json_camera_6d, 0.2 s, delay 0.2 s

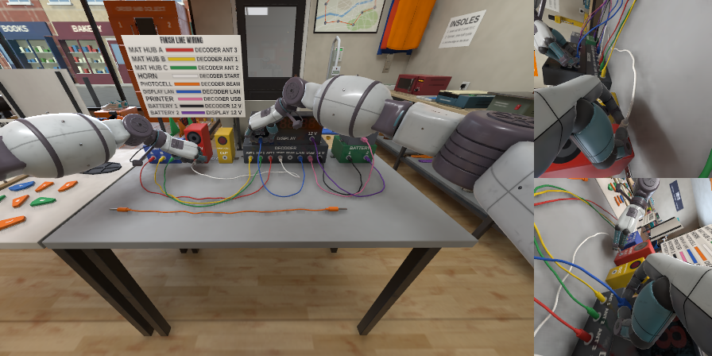R -27 -154 748, -7 47 88, -100 -8 -4, 2, tips 24 42 133, 27 73 136, 9 56 78. L -313 -73 783, -1 27 96, -100 1 -1, 0, tips 24 -44 134, 27 -72 136, 9 -56 78. Base. Head 0 33. Camera 397, 0 -84 -55
{"right": {"position": [-0.027, -0.154, 0.748], "rotation": [-0.049, 0.877, -0.478, -0.997, -0.075, -0.036], "gripper": 0.002, "thumb": [0.024, 0.042, 0.133], "index": [0.027, 0.073, 0.136], "middle": [0.009, 0.056, 0.078]}, "left": {"position": [-0.313, -0.073, 0.783], "rotation": [0.015, 0.961, -0.275, -1.000, 0.012, -0.010], "gripper": 0.000, "thumb": [0.024, -0.044, 0.134], "index": [0.027, -0.072, 0.136], "middle": [0.009, -0.056, 0.078]}, "base": [0.000, 0.000, 0.000], "head": [0.000, 0.577]}

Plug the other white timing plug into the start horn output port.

{"right": {"position": [-0.027, -0.157, 0.752], "rotation": [-0.050, 0.877, -0.478, -0.997, -0.076, -0.035], "gripper": 0.000, "thumb": [0.025, 0.050, 0.129], "index": [0.029, 0.064, 0.131], "middle": [0.009, 0.055, 0.079]}, "left": {"position": [-0.313, -0.080, 0.792], "rotation": [0.015, 0.962, -0.274, -1.000, 0.012, -0.012], "gripper": 0.000, "thumb": [0.025, -0.051, 0.130], "index": [0.028, -0.066, 0.133], "middle": [0.009, -0.055, 0.078]}, "base": [0.000, 0.000, 0.000], "head": [-0.001, 0.577]}
